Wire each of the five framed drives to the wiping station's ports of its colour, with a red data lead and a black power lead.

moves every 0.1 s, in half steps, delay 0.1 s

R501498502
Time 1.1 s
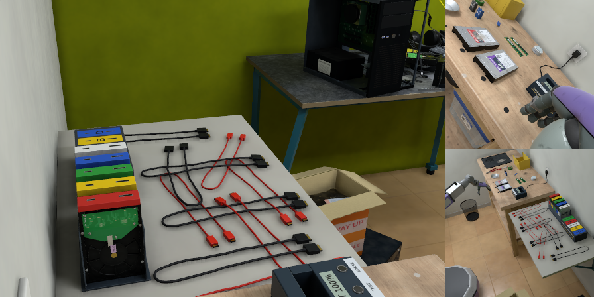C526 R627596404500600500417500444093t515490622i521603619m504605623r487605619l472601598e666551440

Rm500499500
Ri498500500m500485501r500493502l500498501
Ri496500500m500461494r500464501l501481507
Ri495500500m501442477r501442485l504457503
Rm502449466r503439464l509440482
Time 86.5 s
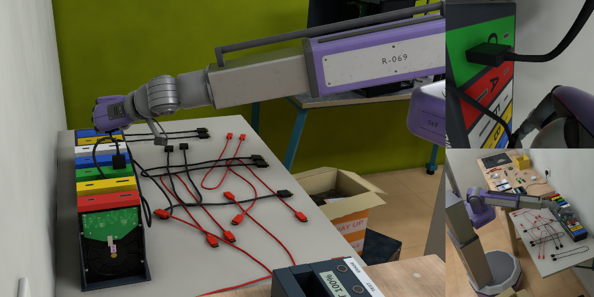C526 R437627527480556580404504473002t515532622i515566623m507533570r492529563l483531556e498589494

R506462493464502490500
R507458488448502487500t502518493i502484496
R507470488440502484500t503521492i503480495
R507480486434502482500t503524490i504477493
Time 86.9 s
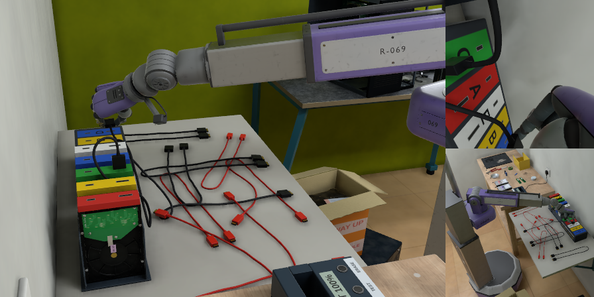C526 R438623526484572568404504473002t515532621i515566623m507533570r492529563l483531556e497579499

R506486489432502481500t504527488i505473492
R506490489430502482500t504529486i505470489
R506492489430502482500t505531484i502466487
R507498488430502482500t508530484i496467486
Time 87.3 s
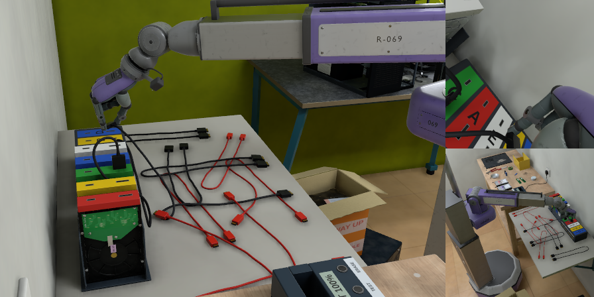C526 R440621521495597524404502473000t511535621i522565623m507533570r492529563l483531556e493569512

R507502488432502483500t511531484
R508506489432502481500i504467487
R508508489432502481500
R507516488432502481500
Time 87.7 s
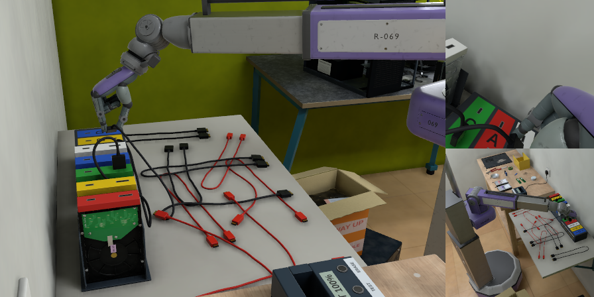C526 R441621517507598479404501473001t515533622i517565623m507533570r492529563l483531556e488570528

R507522488434502482500
R506532490447502485500
R507536492466502489500
R506528493484502494500t505530485i504471490
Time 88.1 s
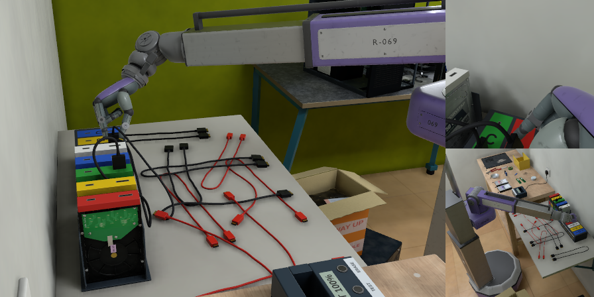C526 R442624513514583446403500474001t517533622i516565623m507533570r492529563l483531556e484581541

Rt504522490i502480494
Rt503516494i501487497
Rt502515494
Ri502485497
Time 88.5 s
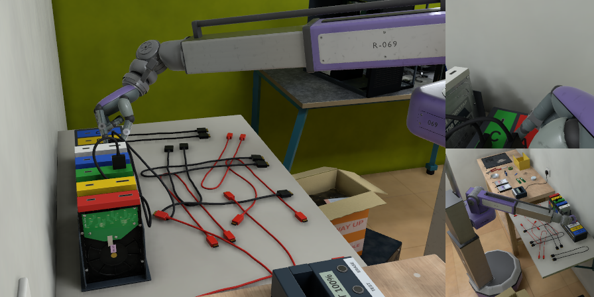C526 R443628512516578440403500475001t518533622i515566623m507533570r492529563l483531556e484586543

Rt500514495
R501500502496498500500
R501504502489494501500
R501508502482492500500
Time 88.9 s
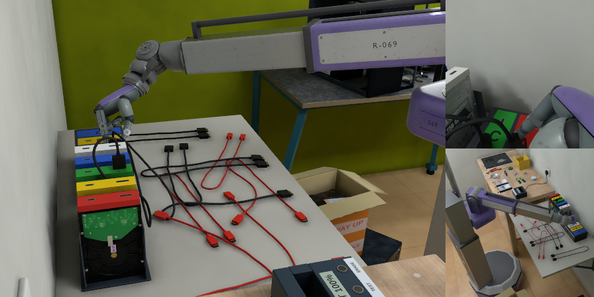C526 R443628512516577439403500474002t518533622i515566623m507533570r492529563l483531556e484586543

R503508501480492500500
R503504501485494501500
R502502499491496500500t500515494
hold
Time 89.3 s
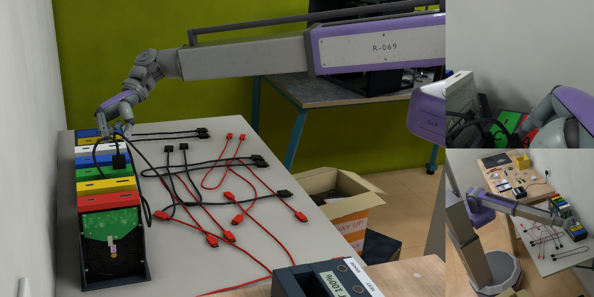C526 R443629512519570431405496470002t517533622i515566623m507533570r492529563l483531556e482592548

R502498499
hold
hold
R500498500495502498500
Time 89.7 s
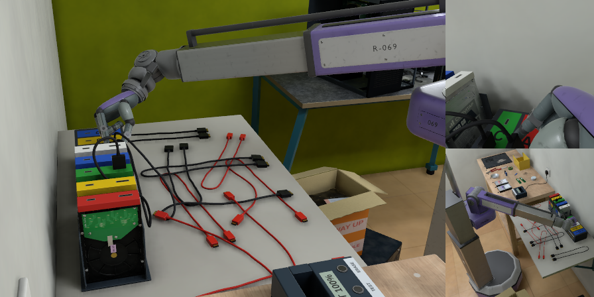C526 R443630512520569431405497469002t516533621i515566623m507533570r492529563l483531556e481593548

R500500500490504494500
R501502502
R503504501
R502504499
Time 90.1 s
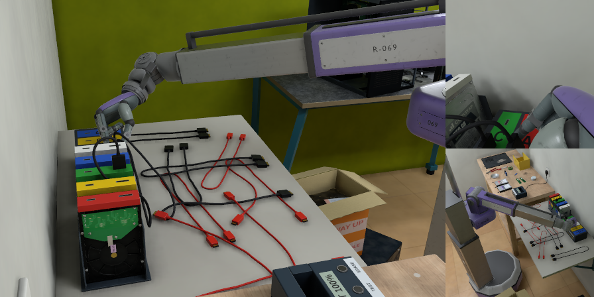C526 R443630513521566427404498471002t516533621i515566623m507533570r492529563l483531556e481594549

R500506500503500501500
R499502503512500503500
R499500507523502507500t500516494i503483496
R501498502531502510500t499519492i503479494
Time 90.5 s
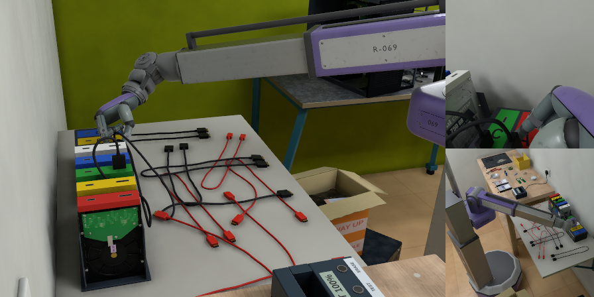C526 R443631513520569431404498471002t517533621i515566623m507533570r492529563l483531556e481594549

R502498499534500511500t499523490i504475493
R502498495536500510500t500526488i504472491
R502498495534500511500t500529486i505469489
R502498495534502511500t501531484i504466487
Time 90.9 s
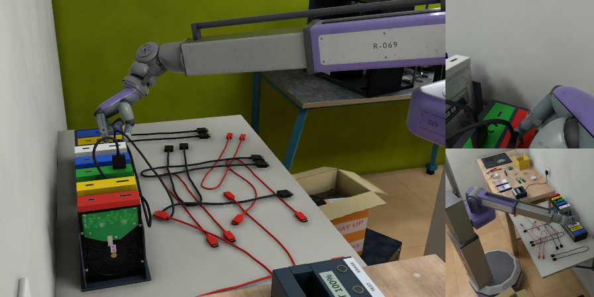C526 R443631513514584448404498471001t517534621i520566623m507533570r492529563l483531556e484587543

R502496495532500512500t504530484
R504498494523500507500t508530485
R503502496t509530484
hold
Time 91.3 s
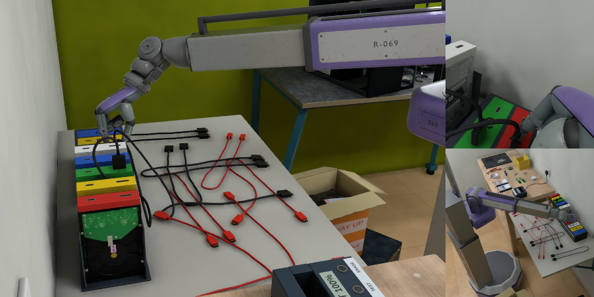C526 R443631513509593463404498471001t514534621i515566623m507533570r492529563l483531556e487582535

hold
hold
hold
R502502499500496500500t503535480i507461483l501500501
